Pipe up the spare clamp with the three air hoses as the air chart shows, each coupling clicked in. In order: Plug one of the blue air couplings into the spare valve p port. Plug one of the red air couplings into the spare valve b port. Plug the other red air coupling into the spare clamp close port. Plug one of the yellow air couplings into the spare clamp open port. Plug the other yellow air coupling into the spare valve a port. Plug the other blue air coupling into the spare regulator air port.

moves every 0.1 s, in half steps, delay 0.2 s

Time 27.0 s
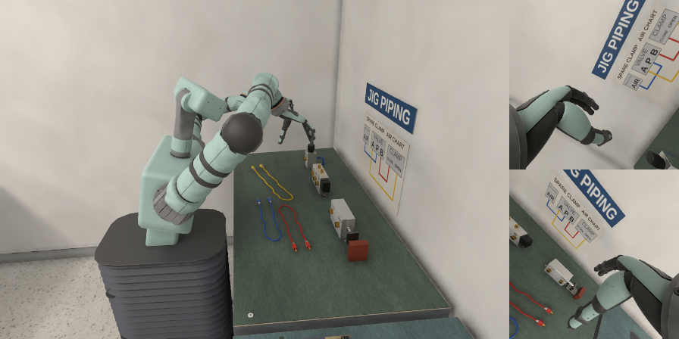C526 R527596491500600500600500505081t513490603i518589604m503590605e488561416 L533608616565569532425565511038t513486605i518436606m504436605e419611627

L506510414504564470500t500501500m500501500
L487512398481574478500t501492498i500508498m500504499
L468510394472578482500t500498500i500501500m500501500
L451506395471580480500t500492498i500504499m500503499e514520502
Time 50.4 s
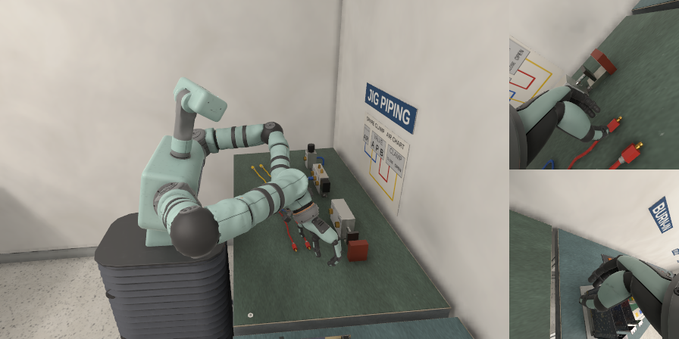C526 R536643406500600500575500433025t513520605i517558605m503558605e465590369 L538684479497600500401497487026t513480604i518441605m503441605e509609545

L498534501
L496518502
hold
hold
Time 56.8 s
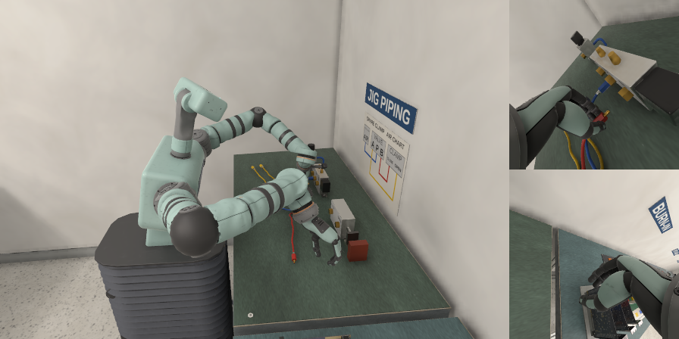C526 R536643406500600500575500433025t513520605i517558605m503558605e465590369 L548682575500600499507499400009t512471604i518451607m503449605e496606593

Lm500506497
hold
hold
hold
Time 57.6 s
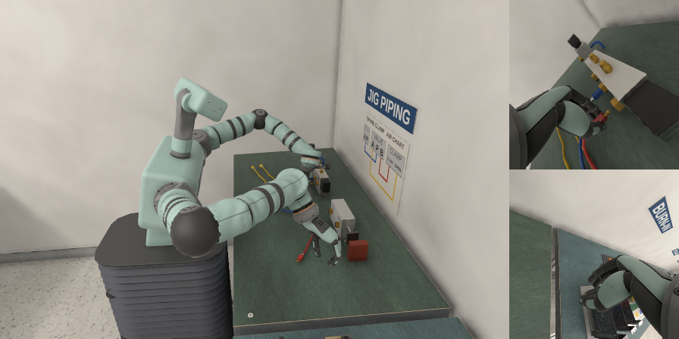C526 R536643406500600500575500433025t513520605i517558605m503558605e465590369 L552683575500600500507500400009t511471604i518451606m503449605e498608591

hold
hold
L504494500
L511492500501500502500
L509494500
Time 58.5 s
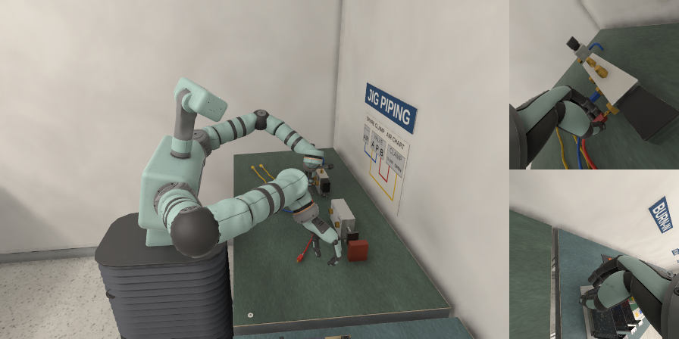C526 R536643406499600500575500433025t513520605i517558605m503558605e465590369 L554683575499600500508500400009t511471604i518451606m503449605e499608589

hold
L501496502
hold
hold
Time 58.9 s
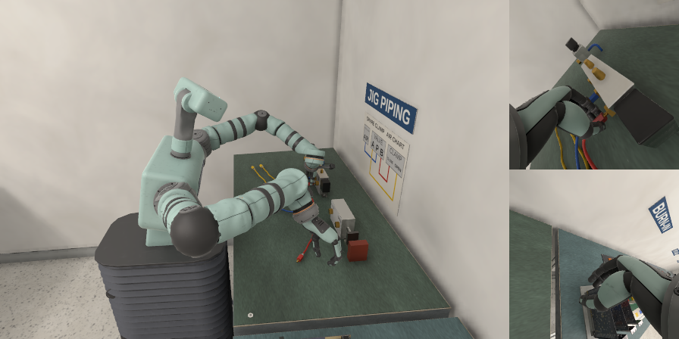C526 R536643406500600500575500433025t513520605i517558605m503558605e465590369 L555683575499600500507500400009t511471604i518451606m503449605e500608588

L501498497i500513495
L505498496t504475489i499518492m501509496
L507496497t505472486i498521490m501510495
L508496499t505472486
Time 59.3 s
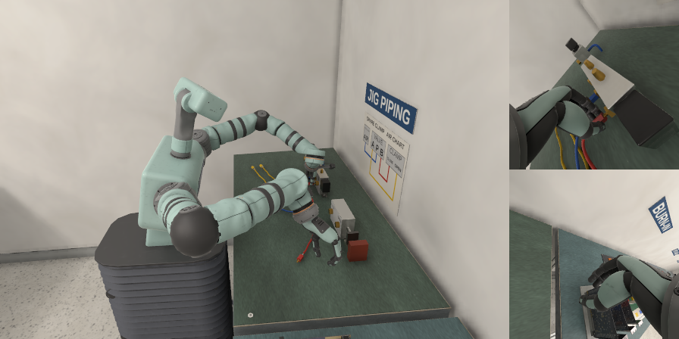C526 R536643406500600500575500433025t513520605i517558605m503558605e465590369 L556683575500600500508500400009t511471604i518451607m503449605e500608588

L507496497i497520491m501511494
hold
Lt507473487i498521490
Li499522489
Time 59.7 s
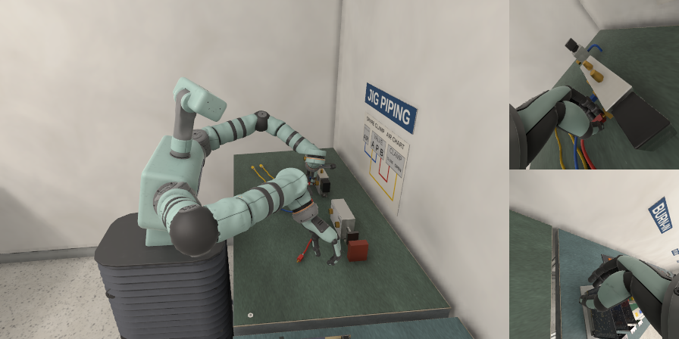C526 R536643407500600500575500433025t513520605i517558605m503558605e465590369 L557683575499600500508500400008t509470603i519451606m503448605e500609587

hold
L505496496
L506496493
L508496492t508473487i497521491m500512494
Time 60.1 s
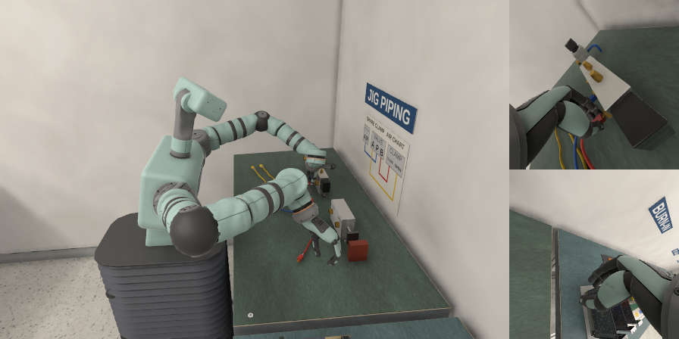C526 R536643407500600500575500433025t513520605i517558605m503558605e465590369 L557683575499600500508500400008t509470603i519451606m504448605e500609587

hold
L506494495
Lt508474487i497523490
hold
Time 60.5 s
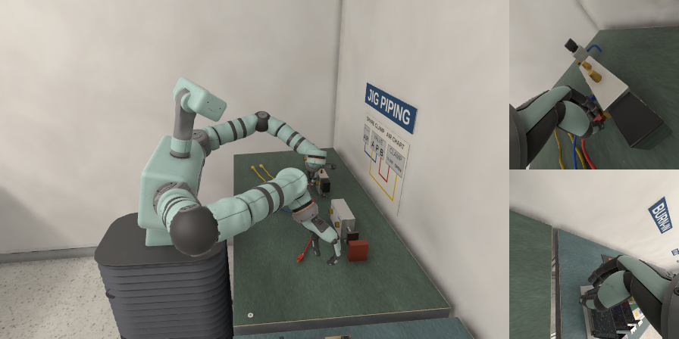C526 R536643407500600500575500433025t513520605i517558605m503558605e465590369 L557683575499600500508500400008t510469603i519450607m503448605e501609586

hold
L502496499t504485494i498514495m501507497
L497496499500500500500t500498500i500501500m500501500
L497496499t500501500i500499500m500499500
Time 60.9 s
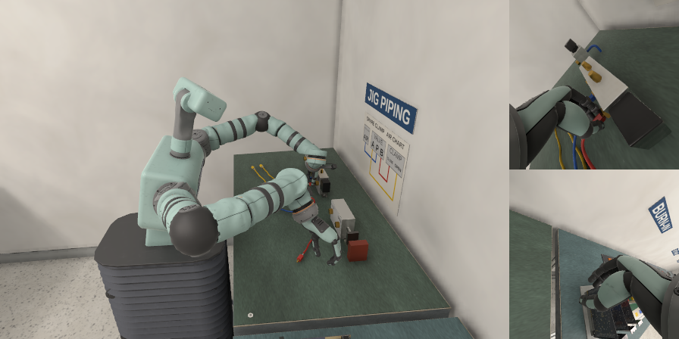C526 R536643406500600500575500433025t513520605i517558605m503558605e465590369 L557683575499600500508500400008t511469603i519450607m502448605e501609586

L496496500t500501500i500498500m500498500
L493496499t500502499i500498499m500498499
L487498499t500502500m500498500
L469504503500502500500t501505500i500493498m500495500
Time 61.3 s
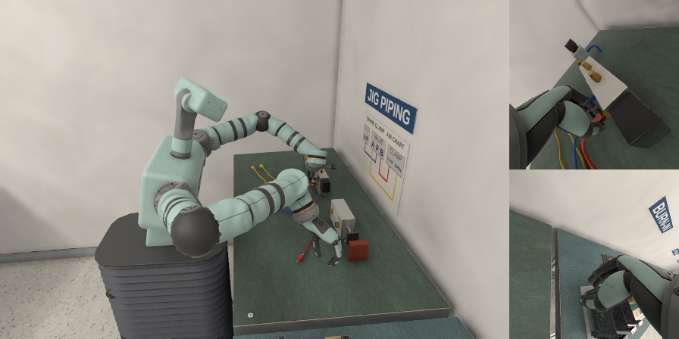C526 R536643406499600500575500433025t513520605i517558605m503558605e465590369 L557683574499600500508501400012t510471604i519447607m503446605e501609586

L455508507499504498500t501505501i499495499
L468504506499504498500t502504501i499498499m501498500
L486500502m501502500
Li500502500
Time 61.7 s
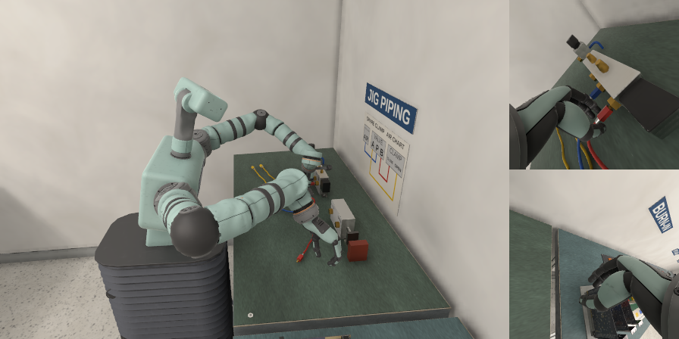C526 R536643406500600500575500433025t513520605i517558605m503558605e465590369 L551684575500600500506500400021t511475604i518442606m503442605e498608591

hold
Lt500497500i500502500m500502500
L498496501t500495500i500505500m500504500
Li500505500m500504500
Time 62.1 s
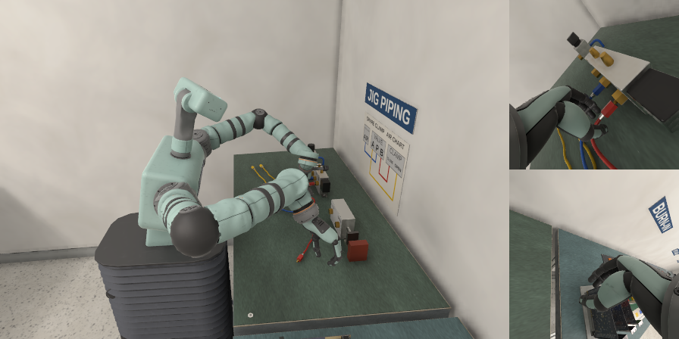C526 R536643406499600500575500433025t513520605i517558605m503558605e465590369 L550685575500600500506500400021t512477604i518443605m504444605e497608592

Lt500496500i500505500m500505500
Lt500496500i500506500m500505500
Lt500496500i500506500m500505500
Lt500496500i500506500m500505500
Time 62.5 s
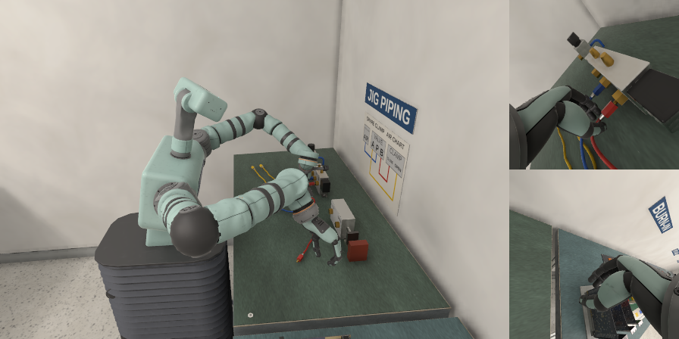C526 R536643406500600500575500433025t513520605i517558605m503558605e465590369 L550684575500600500506500400012t513473604i518448605m504448605e497608592

Lt500495500i500506500m500505500
Lt500495500i500506499m500505500
Lt500494500i500501499m500506500
Lt500497499m500507499
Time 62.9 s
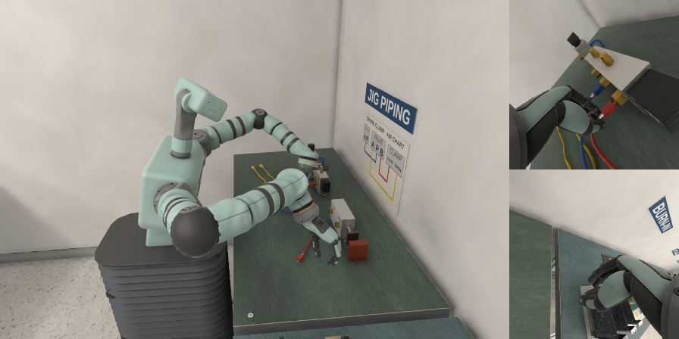C526 R536643406500600500575500433025t513520605i517558605m503558605e465590369 L550684575500600500506500400004t512470605i518454606m503453606e497608592

Lm500508499
Lt501488496i499508498m500505497
Lt503474490i498516494m501508495
Lt505463481i498522489m501511492
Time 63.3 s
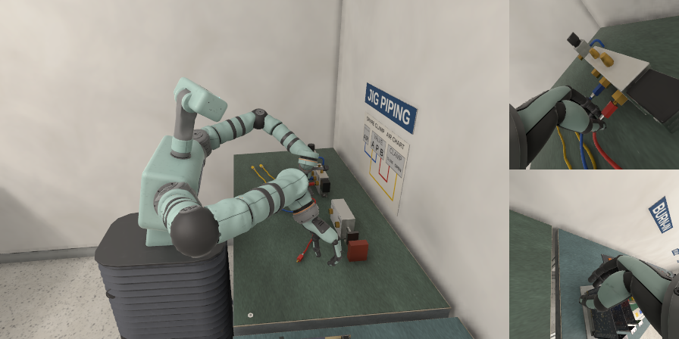C526 R536643406499600500575500433025t513520605i517558605m503558605e465590369 L550684575500600500506500400003t512471606i518454606m503456607e497608592

Lt506462479i497523487m501513492
L500496500
L503494501
L504492500t504469483i498521489m499512493
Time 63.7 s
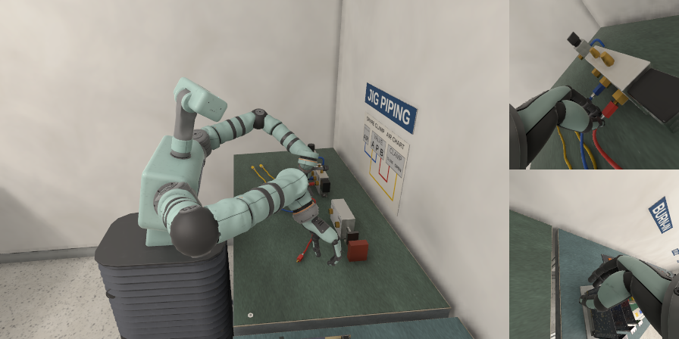C526 R536643406500600500575500433025t513520605i517558605m503558605e465590369 L549684575500600500506500400000t513465605i518457606m506456606e497608592

L510492502t505466480i498523487m499513492
L517494503
L522496501
L527498501
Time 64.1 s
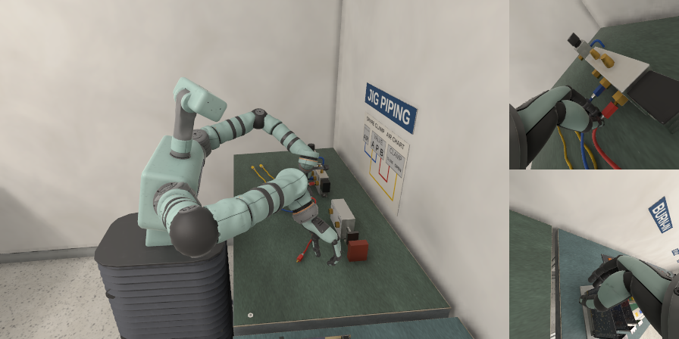C526 R536643406500600500575500433025t513520605i517558605m503558605e465590369 L550684575500600500506500400000t512465604i517456606m501457606e498608591

L528498503
hold
L507496501
L498496501
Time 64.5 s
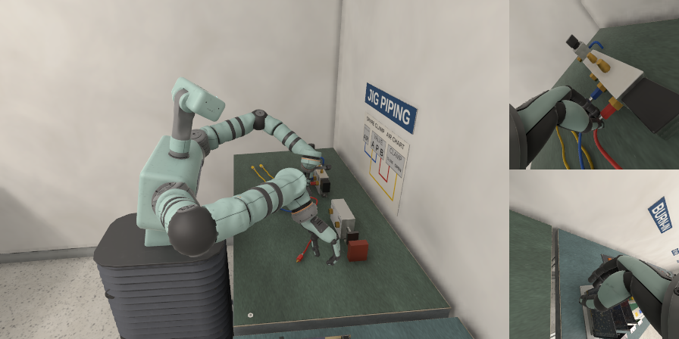C526 R536643406500600500575500433025t513520605i517558605m503558605e466590369 L552684575499600500506500400000t510467605i517456606m502457606e499609589

L494496501
L489496500500500500500
R496496500 L489496500
hold
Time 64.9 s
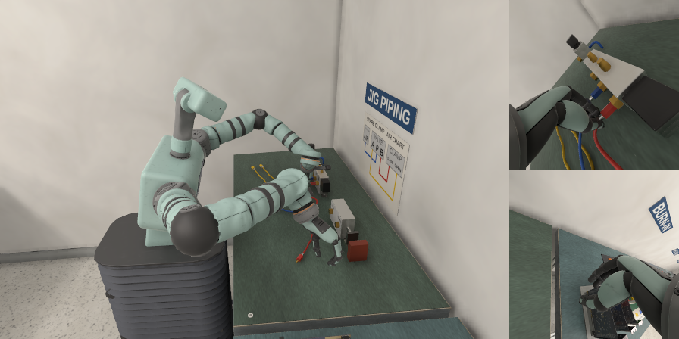C526 R536643406499600500575500433025t513520605i517558605m503558605e466590369 L552684575500600500506500400000t510467605i517456606m502456606e498608590

hold
hold
hold
hold
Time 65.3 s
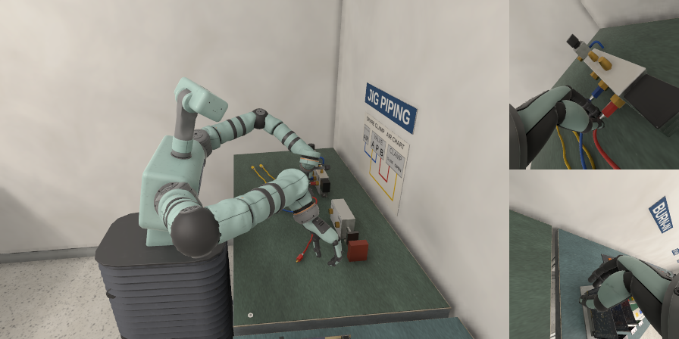C526 R536643406499600500575500433025t513520605i517558605m503558605e465590369 L551684575500600500505500400000t511467605i517457606m503456606e498607591

L497496499
Lt505472486i499516492m501508495
L497496499t503493496i500500498m501496499
L497490499t502509499i500488500m501487500
L492472497t503513500i501485500m501486501
L485454491500504500500t502514500i500486500m501489501
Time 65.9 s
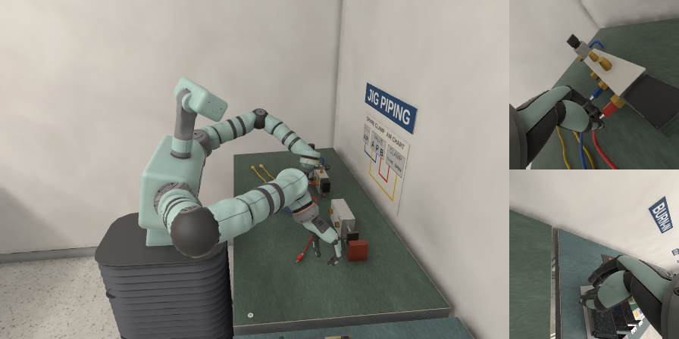C526 R536643406500600500575500433025t513520605i517558605m503558605e465590369 L551684575500600500506500400000t510467605i517456605m502455605e498607591

L482454464500516500500i500494500
L480462435500528500500t500502500m500499500
L479474413500542500500i500501500
L480486402498554501500e515496474
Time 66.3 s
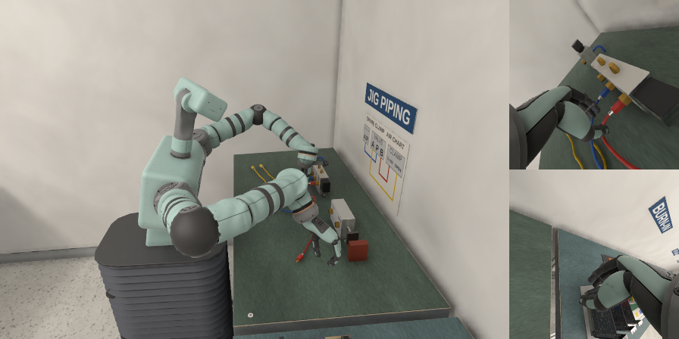C526 R536643406500600500575500433025t513520605i517558605m503558605e465590369 L549676571500600500500500400026t513480604i518441605m504442606e496602591

L479492400498560501500
L479492404500562500500
L481490408500564500500
L482492410498564501500
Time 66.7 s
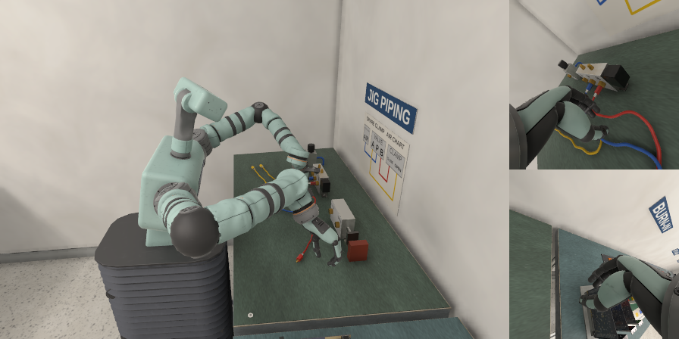C526 R536643406499600500575500433025t513520605i517558605m503558605e465590369 L544673550500600500462500407026t513480604i518442605m503442606e499599586

L482492411498566501500
L482492411498568501500
L482492411497568499500
L481492414497566499500
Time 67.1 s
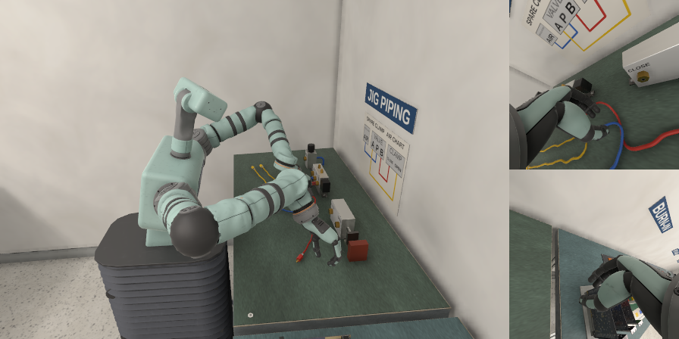C526 R536643406500600500575500433025t513520605i517558605m503558605e465590369 L541672529500600501422500437026t513480604i518442605m503442606e501596579

L482492411498566501500
L482492410498566501500
L483492407496564502500
L482492405496562502500
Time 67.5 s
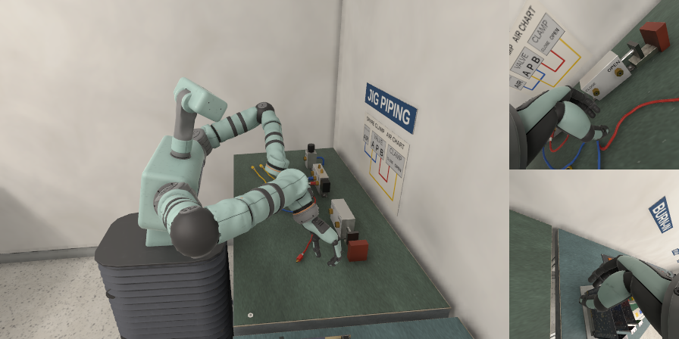C526 R536643406500600500575500433025t513520605i517558605m503558605e465590369 L537671509500600501401500484026t513480604i518442605m503442606e503596573

L482492405497558499500e515524465
L483492407497552499500
L484492415498540501500
L486492430498530501500
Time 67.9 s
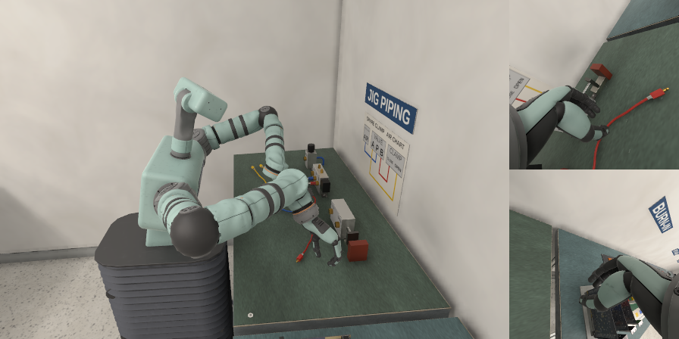C526 R536643406500600500575500433025t513520605i517558605m503558605e465590369 L533669488500600501405499532026t513480604i518442605m503442606e506599565

L491494460497516499500
L497496488
hold
hold
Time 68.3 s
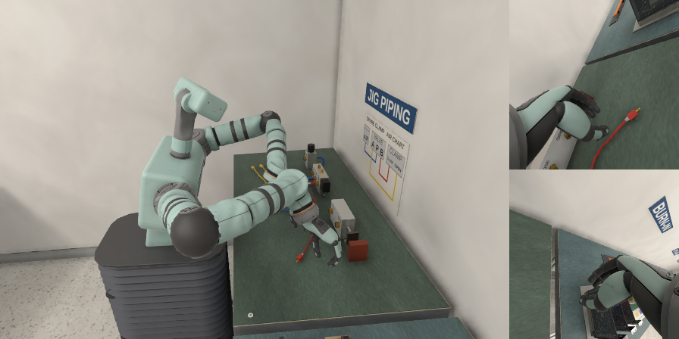C526 R536643406499600500575500433025t513520605i517558605m503558605e465590369 L530668473500600501415499553026t513480604i518442605m503442606e508601556

hold
hold
L497496503
L498496505
